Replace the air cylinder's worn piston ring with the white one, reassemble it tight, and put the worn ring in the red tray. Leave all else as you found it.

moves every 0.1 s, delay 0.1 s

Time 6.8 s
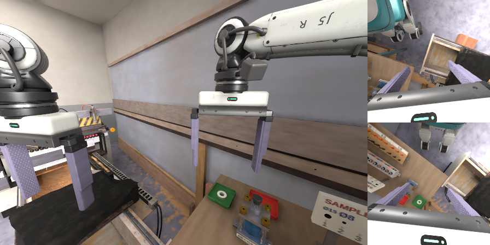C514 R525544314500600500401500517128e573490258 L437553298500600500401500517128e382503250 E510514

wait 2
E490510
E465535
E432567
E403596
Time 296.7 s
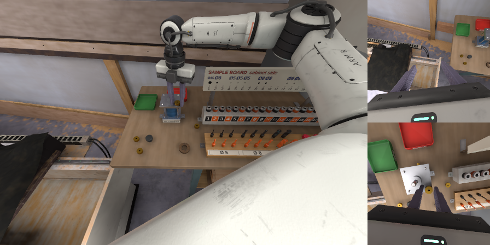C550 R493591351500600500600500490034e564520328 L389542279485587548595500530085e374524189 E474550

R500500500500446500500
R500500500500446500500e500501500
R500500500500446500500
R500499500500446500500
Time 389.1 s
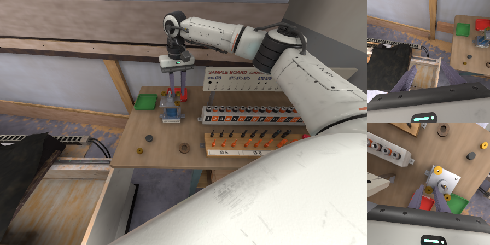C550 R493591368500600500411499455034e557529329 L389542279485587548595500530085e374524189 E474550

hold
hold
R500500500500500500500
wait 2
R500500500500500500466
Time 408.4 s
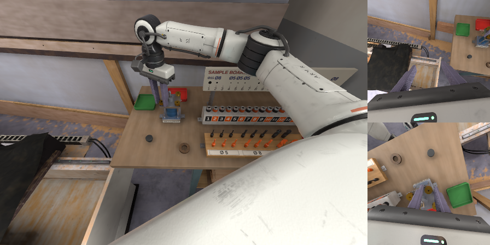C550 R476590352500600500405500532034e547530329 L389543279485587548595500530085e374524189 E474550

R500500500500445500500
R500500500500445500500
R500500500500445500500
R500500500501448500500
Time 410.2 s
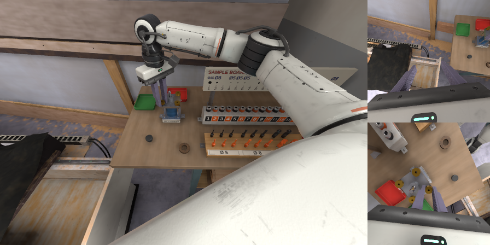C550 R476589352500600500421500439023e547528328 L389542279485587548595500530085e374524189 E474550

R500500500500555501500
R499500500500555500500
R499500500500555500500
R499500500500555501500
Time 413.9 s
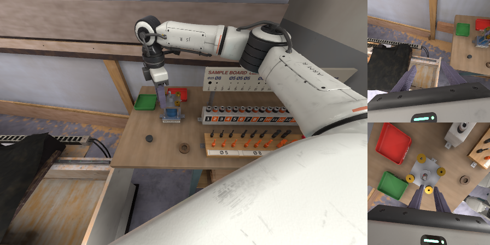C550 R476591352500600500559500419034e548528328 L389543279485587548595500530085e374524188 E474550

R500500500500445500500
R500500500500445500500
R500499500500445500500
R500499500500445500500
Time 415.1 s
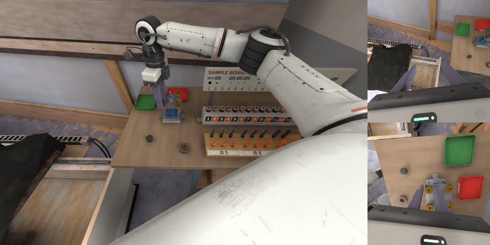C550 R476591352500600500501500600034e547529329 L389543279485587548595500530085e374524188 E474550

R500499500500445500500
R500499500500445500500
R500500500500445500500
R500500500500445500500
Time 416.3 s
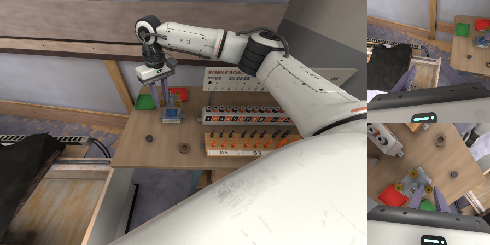C550 R476591352499600500434499425034e548530329 L389543279485587548595500530085e374524188 E474550

hold
hold
R500500500500501500466
hold
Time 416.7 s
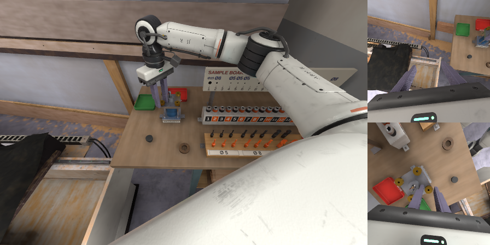C550 R476591352499600500438499422034e548530329 L389543279485587548595500530085e374524188 E474550

hold
hold
hold
hold
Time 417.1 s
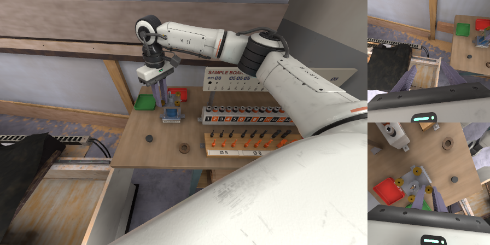C550 R476591352499600500437499422023e548530329 L389543279485587548595500530085e374524188 E474550

R500500500500504500500
R500500500500523500500
R500500500500543500500e499496500
R500500500500553500500
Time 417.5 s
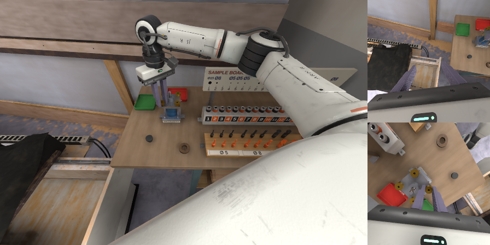C550 R476590352499600500415500447023e548529329 L389543279485587548595500530085e374524188 E474550

R500500500500555500500
R500500499500555500500
R499500499499555500500
R499500499499555500500
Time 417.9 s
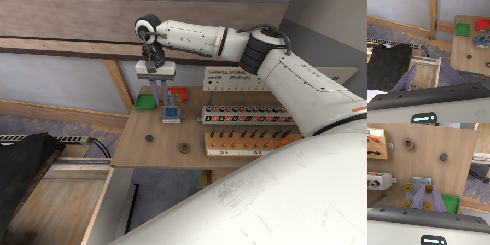C550 R476590352500600500404500527023e548529329 L389542279485587548595500530085e374524189 E474550

R499501499500555500500
R499501500500556500500
R499501500500556500500
R499501500500555500500
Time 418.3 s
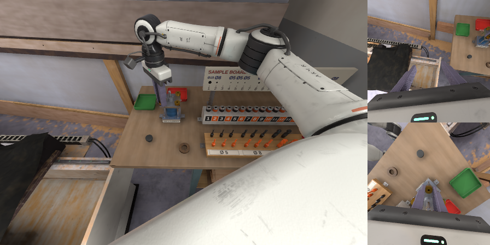C550 R476590352500600500456500590023e547529329 L389542279485587548595500530085e374524189 E474550

R499501500500555500500
R499501500500555501500
R499501500500555501500
R499501500500555500500e499497500
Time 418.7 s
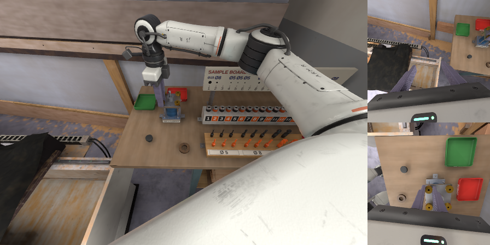C550 R476590352500600500546500589023e547529329 L389542279485587548595500530085e374524189 E474550

R499501500500555500500
R499501500500556501500
R499501500500556501500
R499501500500555500500
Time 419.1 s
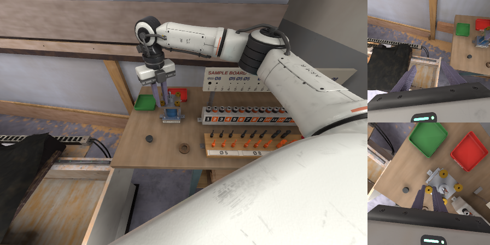C550 R476591352500600500594500535023e547529329 L389543279485587548595500530085e374525188 E474550

R499501500500555500500
R499502500500555500500
R499502500500555500500
R500502500500555500500e500498500
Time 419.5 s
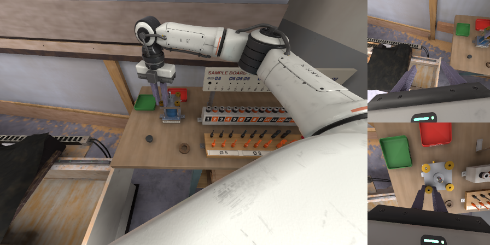C550 R476591352500600500589500454023e547529329 L389543279485587548595500530085e374525188 E474550

R500502500500555500500
R500502500500556500500
R500502500500552500500
R500502500500532500500
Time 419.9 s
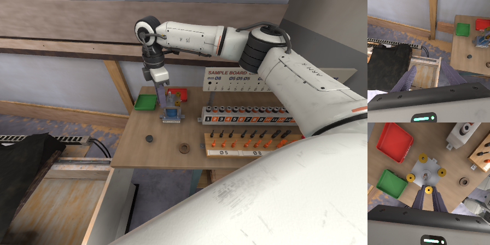C550 R476591352500600500528500404023e547528329 L389543279485587548595500530085e374525188 E474550

R500502500500511500500
hold
hold
R500502500500500500511
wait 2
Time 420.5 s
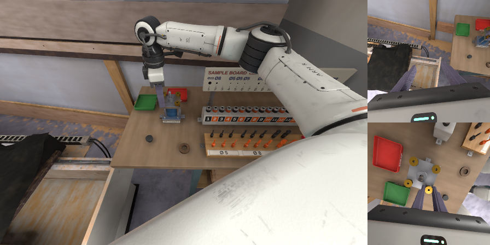C550 R476591352500600500517500402023e547528329 L389543279485587548595500530085e374525188 E474550

hold
hold
hold
R500499500500487500500
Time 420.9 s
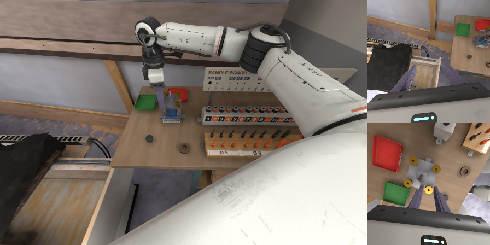C550 R476592352500600500518500402034e547528328 L389543279485587548595500530085e374525188 E474550

R500499500500465500500
R500500500500450500500
R500500500500445500500
R500500500500445500500
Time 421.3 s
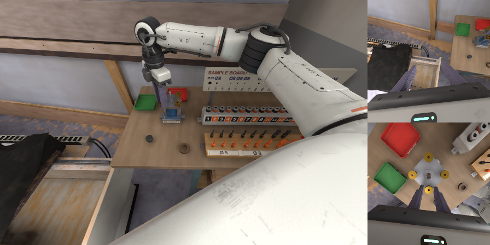C550 R476591351500600500574500433034e547528328 L389543279485587548595500530085e374525188 E474550

R500500500500445501500
R500500500500445501500
R501500501501445500500
R500500500501445500500
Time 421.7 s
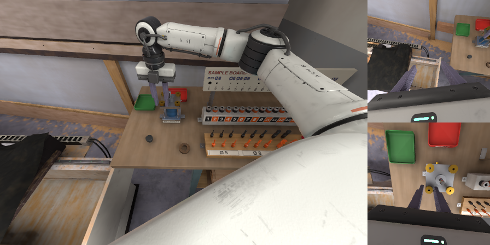C550 R476591352500600500600500510034e548529329 L389543279485587548595500530085e374525188 E474550

R500500500500445500500
R500500500500445500500
R500500500500445500500
R500500500500444500500
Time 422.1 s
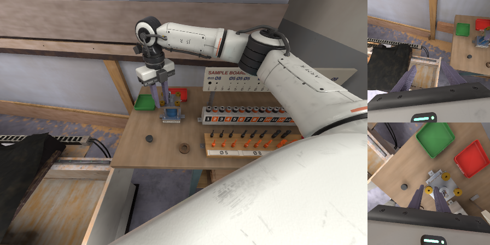C550 R476591352500600500560500580034e548530329 L389543279485587548595500530085e374525188 E474550

R500500500500444500500
R499500500500445500500
R499499500500445500500
R500499500500445500500
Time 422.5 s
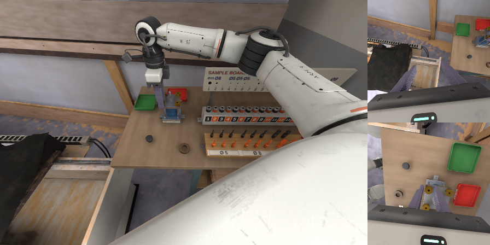C550 R476591352500600500480500598034e547530329 L389543279485587548595500530085e374525188 E474550

R501500500500445500500
R501500500500445500500
R500500500500445500500
R500500500500445500500
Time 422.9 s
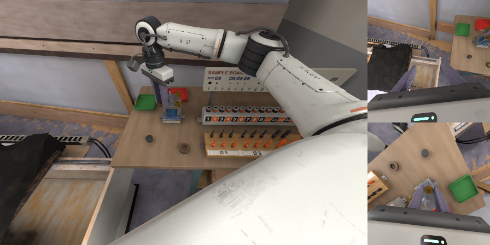C550 R476591352500600500414500551034e547530329 L389543279485587548595500530085e374525188 E474550

R500500500500445500500
R500500500500445500500
R500500500500445500500
R500500500501445500500
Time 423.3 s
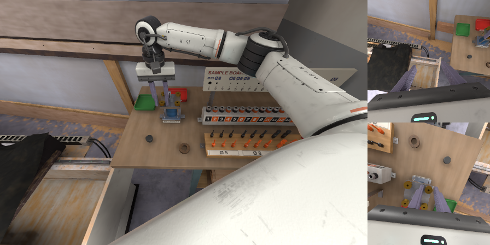C550 R476591352500600500404500471034e547531329 L389543279485587548595500530085e374525188 E474550

R500500500501445500500
R500500500500457500500
R500500500500479500500
hold
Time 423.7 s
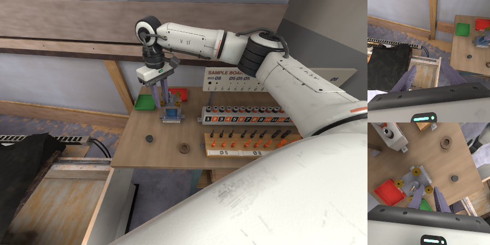C550 R476591352499600500437500422034e548531329 L389543279485587548595500530085e374525188 E474550

hold
R500500500500500500466
hold
hold
hold
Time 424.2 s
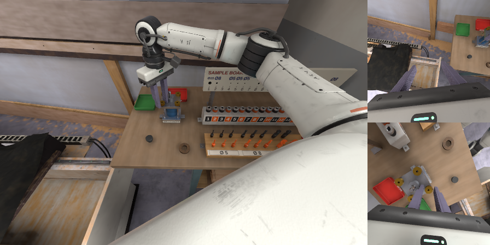C550 R476591352500600500438500422024e548531329 L389543279485587548595500530085e374525188 E474550

hold
hold
R500500500500504500500
R500500500500523500500
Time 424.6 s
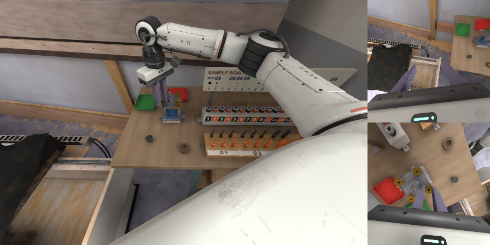C550 R476591352499600500436500423023e548531329 L389543279485587548595500530085e374525188 E474550

R500500500499544500500e498497500
R500500500499553500500
R500500500500555500500
R500500500500556500500
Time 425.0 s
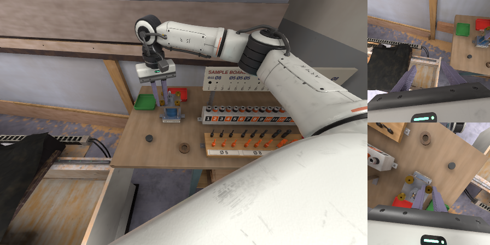C550 R476591352500600500401500486023e548529329 L389542279485587548595500530085e374524189 E474550

R499500500500556500500
R499500500500555500500
R499501500500555500500
R499501500500555500500
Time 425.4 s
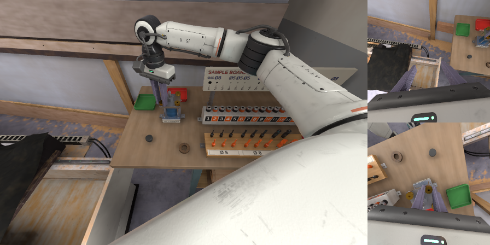C550 R476591352500600500423500564023e547529329 L389542279485587548595500530085e374524189 E474550

R499501500500555500500
R499501500500555501500
R499501500500555501500
R499501500500555500500e502496499
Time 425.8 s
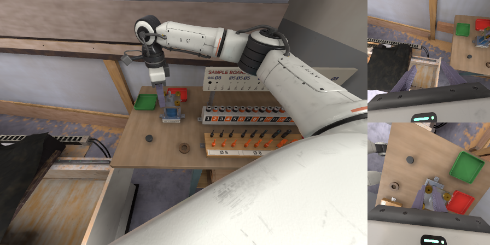C550 R476591352500600500496500600023e547529329 L389542279485587548595500530085e374524189 E474550

R499501500500555500500
R499501500500556501500
R499501500500556501500
R499501500500555500500
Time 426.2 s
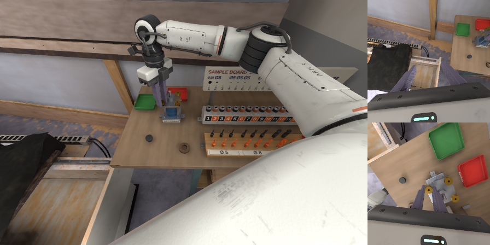C550 R476590352500600500572500570023e547528329 L389542279485587548595500530085e374524189 E474550

R499501500500555500500
R499501500500555500500
R499501500500555500500
R499501500500555500500
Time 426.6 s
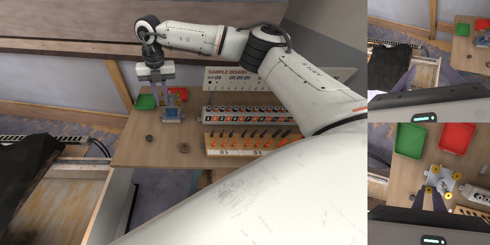C550 R476591352500600500600500494023e547528329 L389542279485587548595500530085e374524189 E474550

R499502500500555500500
R499502500500555500500
R500502500500556500500
R500502500500556500500
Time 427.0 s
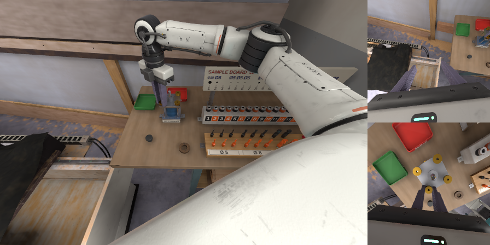C550 R476591352500600500563500422023e547527328 L389542279485587548595500530085e374524189 E474550

R500502500500551500500
R500502500500532500500
hold
hold
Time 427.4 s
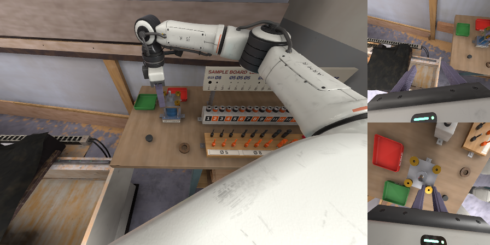C550 R476591352500600500518500402023e547527328 L389542279485587548595500530085e374524189 E474550

R500502500500500500500
hold
R500502500500499500511
hold
hold
